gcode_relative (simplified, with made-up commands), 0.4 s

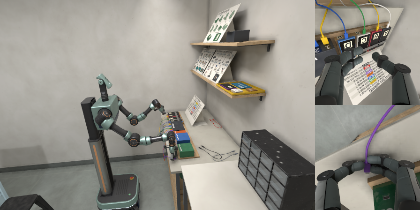R 640 -296 819, 4 -1 -100, 38 93 0, 7, tips 0 -14 129, 12 7 130, -12 12 130. L 624 334 1015, 40 57 -72, -10 80 59, 18, tips 0 18 145, 12 -17 146, -12 -17 147. Base. Camera 511 -1490 1800, 2 94 -35, 100 -5 -8

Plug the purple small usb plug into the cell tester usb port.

T1 G91 G1 X0.0 Y0.0 Z0.0 A0.0 B0.0 C0.0 S0.0
T1 M100 (thumb) 0.0 7.9 -4.6
T1 M100 (index) 0.0 -6.3 -3.3
T1 M100 (middle) 0.0 -5.2 -3.0
